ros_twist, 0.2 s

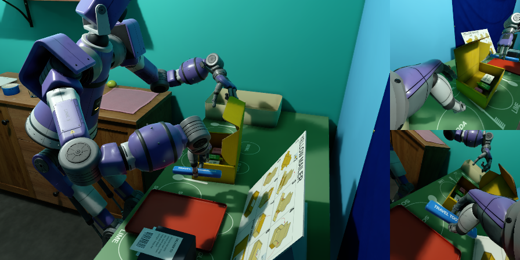R 467 -148 871, 0 0 -100, -6 100 0, 23, tips 15 28 124, 23 66 125, 6 66 125, -10 43 56. L 474 274 920, -10 -52 -85, -87 46 -18, 70, tips 15 -4 124, 24 -89 126, 7 -90 125, -10 -40 66. Base. Camera 679 -955 1461, -23 85 -47, 97 25 -2

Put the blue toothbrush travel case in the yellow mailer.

right_twist: {linear: {x: -0.017, y: 0.093, z: 0.006}, angular: {x: 0.02, y: -0.02, z: -0.72}}
right_gripper: {position: 0.009}
right_thumb: {thumb_x: 0.000, thumb_y: 0.000, thumb_z: 0.000}
right_index: {index_x: 0.000, index_y: 0.000, index_z: 0.000}
right_middle: {middle_x: 0.000, middle_y: 0.000, middle_z: 0.000}
right_ring: {ring_x: 0.000, ring_y: 0.000, ring_z: 0.000}
left_twist: {linear: {x: 0.000, y: 0.000, z: 0.000}, angular: {x: 0.00, y: 0.00, z: 0.00}}
left_gripper: {position: 0.070}
left_thumb: {thumb_x: 0.000, thumb_y: 0.000, thumb_z: 0.000}
left_index: {index_x: 0.000, index_y: 0.000, index_z: 0.000}
left_middle: {middle_x: 0.000, middle_y: 0.000, middle_z: 0.000}
left_ring: {ring_x: 0.000, ring_y: 0.000, ring_z: 0.000}
cmd_vel: {linear: {x: 0.000, y: 0.000}, angular: {z: 0.00}}
